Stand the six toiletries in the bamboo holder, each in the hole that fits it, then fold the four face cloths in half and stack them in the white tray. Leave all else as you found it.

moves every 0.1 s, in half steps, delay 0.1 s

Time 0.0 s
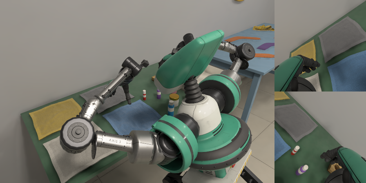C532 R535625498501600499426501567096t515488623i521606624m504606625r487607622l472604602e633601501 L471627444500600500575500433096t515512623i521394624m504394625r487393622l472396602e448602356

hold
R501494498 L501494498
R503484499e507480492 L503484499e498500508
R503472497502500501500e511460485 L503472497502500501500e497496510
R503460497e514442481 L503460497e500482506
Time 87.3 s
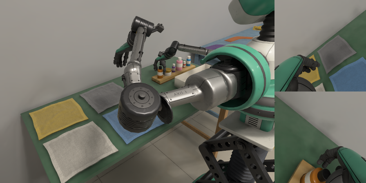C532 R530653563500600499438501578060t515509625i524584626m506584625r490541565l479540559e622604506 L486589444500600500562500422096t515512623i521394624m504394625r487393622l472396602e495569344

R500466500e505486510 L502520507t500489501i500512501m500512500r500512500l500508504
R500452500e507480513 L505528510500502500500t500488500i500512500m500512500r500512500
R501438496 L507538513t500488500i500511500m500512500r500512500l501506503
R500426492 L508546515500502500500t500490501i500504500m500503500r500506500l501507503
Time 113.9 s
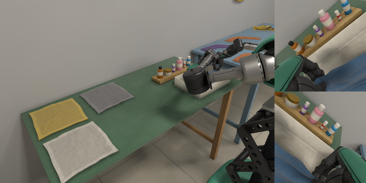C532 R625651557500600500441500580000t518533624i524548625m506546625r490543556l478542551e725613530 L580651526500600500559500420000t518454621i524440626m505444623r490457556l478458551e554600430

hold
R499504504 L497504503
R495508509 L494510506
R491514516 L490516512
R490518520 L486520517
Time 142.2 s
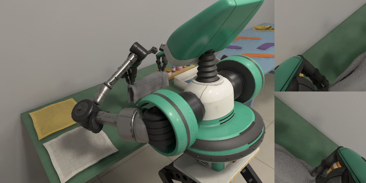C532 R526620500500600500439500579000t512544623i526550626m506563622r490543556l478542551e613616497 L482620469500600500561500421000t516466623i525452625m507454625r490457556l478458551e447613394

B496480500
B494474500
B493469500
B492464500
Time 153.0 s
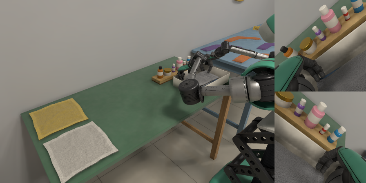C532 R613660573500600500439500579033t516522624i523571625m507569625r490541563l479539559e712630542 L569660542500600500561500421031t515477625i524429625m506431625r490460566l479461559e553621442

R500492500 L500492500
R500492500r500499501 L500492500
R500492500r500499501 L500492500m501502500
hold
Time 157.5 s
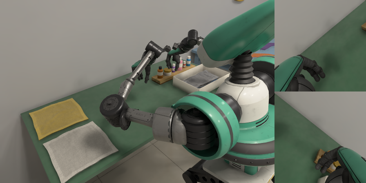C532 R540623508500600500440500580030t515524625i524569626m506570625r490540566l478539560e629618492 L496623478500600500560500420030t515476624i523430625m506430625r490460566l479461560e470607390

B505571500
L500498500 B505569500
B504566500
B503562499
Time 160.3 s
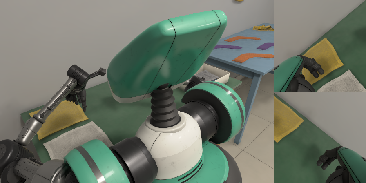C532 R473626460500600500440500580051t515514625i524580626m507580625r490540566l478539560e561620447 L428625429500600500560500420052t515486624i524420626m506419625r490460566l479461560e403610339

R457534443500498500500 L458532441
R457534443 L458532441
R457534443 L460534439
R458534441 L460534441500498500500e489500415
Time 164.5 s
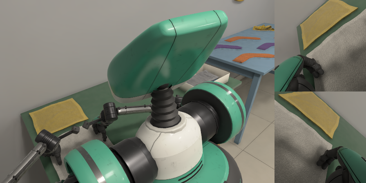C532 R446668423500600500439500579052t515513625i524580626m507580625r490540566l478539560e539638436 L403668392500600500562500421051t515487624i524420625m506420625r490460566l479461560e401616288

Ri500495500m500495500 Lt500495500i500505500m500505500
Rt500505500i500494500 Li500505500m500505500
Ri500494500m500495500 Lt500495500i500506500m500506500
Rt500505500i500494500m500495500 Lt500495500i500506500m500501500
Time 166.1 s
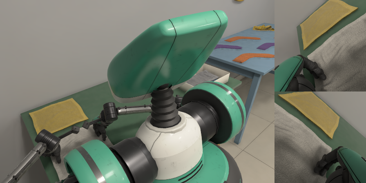C532 R446668423500600500439500579029t515517625i524561626m507563626r490540566l478539560e539638436 L403668392500600500562500421031t515475625i524436626m507422625r490460566l479461560e401616288

Rt500503500i500498499m500498499
Rt501517497i498491497m499492496r500500499l500500499 Lt500495500
Rt502530492i497485495m499487493r500500497l501500497 Lt500495500
Rt503538487i497482493m499483492 Lt500495500
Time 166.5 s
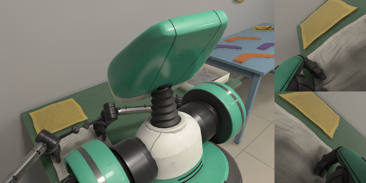C532 R446668423500600500439500579019t515523624i523556624m506557624r490540565l478539559e539638436 L403668392500600500562500421027t515471625i524436626m507422625r490460566l479461560e401616288

Ri497486494m499487494r500500497l501501497 Lt500493499
Rt502524490i497486494m499489495r500500497l501501497 Lt500496499
Rt503525490i496485494m498488495 Lt501484495i499509497m499506499r500499499l500500499
Rt503526489i498484493r500500497l500500498 Lt503472489i498515495m499513497r500500497l501500497
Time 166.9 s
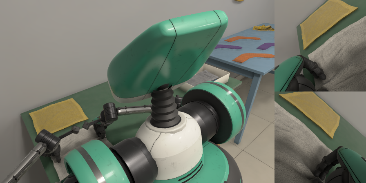C532 R446668423500600500439500579002t515534622i522552624m506551622r490540562l479540556e539638436 L403668392500600500562500421026t515470625i524435626m507421625r490460566l479461560e401616288

Rt503527488i498482493m497487494r500501497l500500498 Lt504466484i497519493m499517496
Rt504530487i500483493m497487494l500500498 Lt503475487r500500497
Rm497486493r500501498l500501498 Lt503476488i498516495r500500497l501500497
Rt504531487i497482492m499486493r499501498 Li498517494m500504499
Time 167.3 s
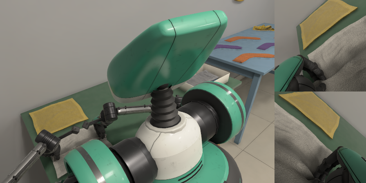C532 R446668423500600500439500579000t515533623i522549625m505548623r490541558l479540553e539638436 L403668392500600500562500421002t516456621i523441624m506436622r490460562l479461557e401616288

Rt504532486m499485492l500501499 Lt503476487m500505498r500500497
Rr499501499l500501499 Lt503474486i496519493m500506498r500500497l500500498
Rt503534485i494484492m498484491r500501499 Lm500506498l500500498
Rr500502499 Lm500506498r500499498l500499498
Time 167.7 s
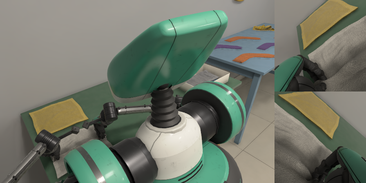C532 R446668423500600500439500579000t516533623i524547624m506548624r490542557l478541552e539638436 L403668392500600500562500421001t517455622i524441625m506437622r490460560l479461554e401616288

Rm498484491 Lt503473486i497520492m500507498
Rt504535484m498483490 Lr499499499l500499499
Lr499499499l500499499
Rt504536484 Lt503472485i497521492m500507497
R502504501 L500502500r500499499l500499499
R502500501 L500498500m500508497r500499499
R500496500t504536483 L500494500t502471484i494521491
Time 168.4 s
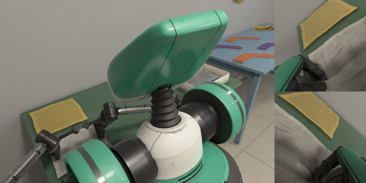C532 R446668423500600500439500579000t516533624i524547625m506547625r490543556l478541551e539638436 L403668392500600500562500421001t517455622i525441626m506437623r490459557l479459552e401616288

R500492500 L502490501r500498499l500499500
R501486498 L500484500i495522491
R501480498 L500480500
R500476500 L498476499
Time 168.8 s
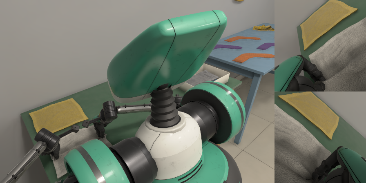C532 R446666423500600500439500579000t516533624i524547625m506547625r490543556l478541551e539637437 L403666392501600500562499421000t514454622i520441626m506437623r490457556l478458551e400615288

R502472501 L500472500
R502468501 L500468500
R500464500 L500464500
R500458500 L498458499e496482501
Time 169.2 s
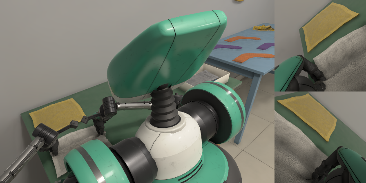C532 R446660423500600500439500579000t516533624i524547625m506547625r490543556l478541551e537636437 L403660392501600500562499421000t515454622i521441626m506437623r490457556l478458551e400614288

R500454500 L498456499
R500452500 L501454498
R500452500e487476508 L500452500
R501452498 L500452500
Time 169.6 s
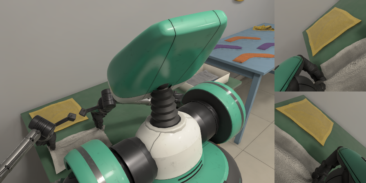C532 R446651423500600500439500579000t516533624i524547625m506547625r490543556l478541551e534632438 L403651392501600500562500421000t515454622i521441626m506437623r490457556l478458551e399611289

R502452501 L500452500
R500454500 L500454500
R500454500e488468511 L500454500
R500454500e493454517 L500456500
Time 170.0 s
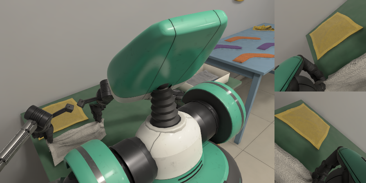C532 R446641423500600500439500579000t516533624i524547625m506547625r490543556l478541551e531628439 L403641392501600500562500421000t515454622i521441626m506437623r490457556l478458551e399609290

R502456501e495452517 L500458500
R502462501e496460513 L500462500m500508496
R500472500e497470510 L501472498
R500484500e499482504 L498482499
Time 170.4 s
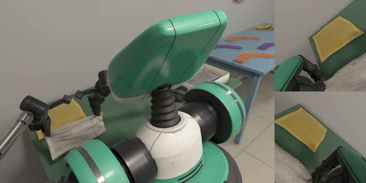C532 R446632423500600500439500579000t516533624i524547625m506547625r490543556l478541551e530619442 L403632392501600500562499421000t515454622i521441626m506438623r490457556l478458551e398607292

hold
hold
hold
R500498500
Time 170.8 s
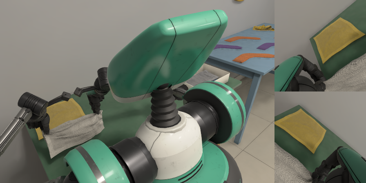C532 R446630423500600500439500579000t516533624i524547625m506547625r490543556l478541551e529616443 L403630392501600500562499421000t515454622i521441626m506438623r490457556l478458551e398607293

R502498501 L502500501
R505498504 L505498504
R510496507e516488509 L510496507
R517494512e526476517 L517494514
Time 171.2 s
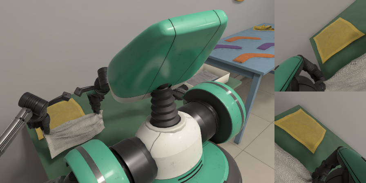C532 R447630423500600500439500579000t516533624i524547625m506547625r490543556l478541551e530616443 L403630392501600500562499421000t515454622i521441626m506438623r490457556l478458551e398607293

R524492518e536470520 L522494517
R531492522e544470520 L529492522
R535490528e547478517 L534490525
R542488532 L540488531499502502500
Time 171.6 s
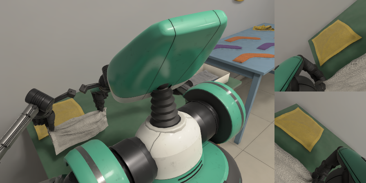C532 R451629427500600500439500579000t516533624i524547625m506547625r490543556l478541551e537610447 L408629396501600500562499421000t515454622i521441626m506438623r490457556l478458551e397608299

R549488536 L546488535
R551486539 L549486538
R551486539 L549486538
R551486539 L547486538
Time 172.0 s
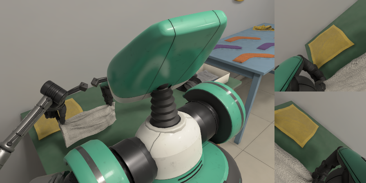C532 R461626434500600500439500579000t516533624i524547625m506547625r490543556l478541551e548609449 L417626403500600500561500421000t515454622i521441626m506438623r490457556l478458551e396610312

R551486539500502500500 L547488538e508492561
R551486539 L547488538
R551488537 L548486536502502501500
R548488536 L544488533
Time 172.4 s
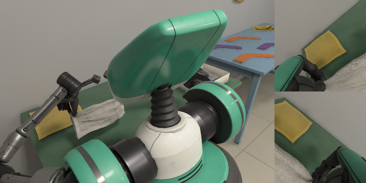C532 R471624443500600500440500580000t516533624i524547625m506547625r490543556l478541551e561609449 L427623412500600500561500421000t515454622i521441627m506438623r490457556l478458551e398609326

R540488531 L539488531
R534490525 L530492524
R529492522e536488492 L525494520e508482528
R521494515 L519494514e503474516
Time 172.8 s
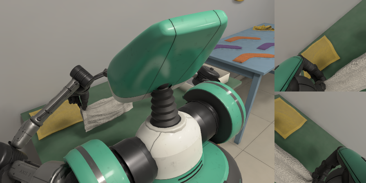C532 R480621449500600500440500580000t516533624i524547625m506547625r490543556l478541551e571608448 L436621418500600500560500420000t515454622i521441627m506438623r490457556l478458551e402607337

R515494511 L512494510e501476509
R508498507 L505498504
hold
hold
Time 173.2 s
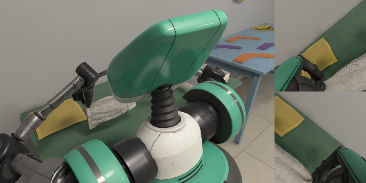C532 R483621452500600500440500580000t516533624i524547625m506547625r490543556l478541551e576606447 L439620421500600500560500420000t515454622i521441627m506438623r490457556l478458551e402603340

hold
R500498500
B500497500
B500493500
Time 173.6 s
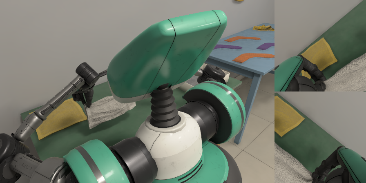C532 R483621452500600500440500580000t516533624i524547625m506547625r490543556l478541551e576606447 L439620421500600500560500420000t515454622i521441627m506438623r490457556l478458551e402603340

B499487500
B499482500
B498477501
B498473501
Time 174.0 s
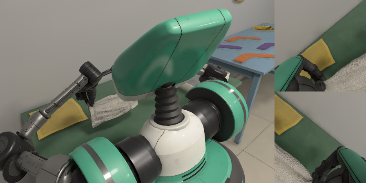C532 R486621454500600500440500580000t516533624i524547625m506547625r490543556l478541551e580606450 L442620423500600500560500420000t515454622i521441627m506438623r490457556l478458551e406603343

B498468500
B498464500
B497460501
B497456501
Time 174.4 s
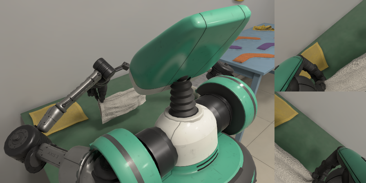C532 R496620461500600500440500580000t516533624i524547625m506547625r490543556l478541551e590606457 L452620430500600501560500420000t515454622i521441627m506438623r490457556l478458551e417603350

B497452500
B497449500
B496446501
B496443501
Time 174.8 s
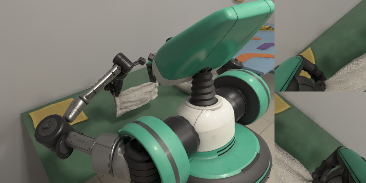C532 R512620472500600500439500580000t516533624i524547625m506547625r490543556l478541551e607606469 L468620441500600501560500420000t515454622i521441627m506438623r490457556l478458551e434603361

B496441501
B496439501
L498500499 B496437501
B496436500
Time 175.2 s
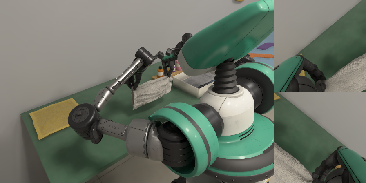C532 R532620485500600500439500579000t516533624i524547625m506547625r490543556l478541551e627606483 L488620454500600500561500420000t515454622i521441627m506438623r490457556l478458551e454603375

B496435500
B496435501
B496435501
B496435501
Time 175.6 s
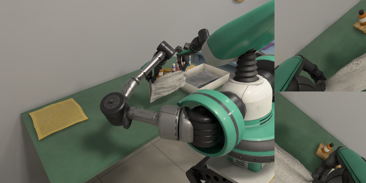C532 R557621503500600500439500579000t516533624i524547625m506547625r490543556l478541551e650606499 L513620472500600500561500421000t515454622i521441627m506438623r490457556l478458551e477603390

B496436501
B496437501
B496439501
B496441501
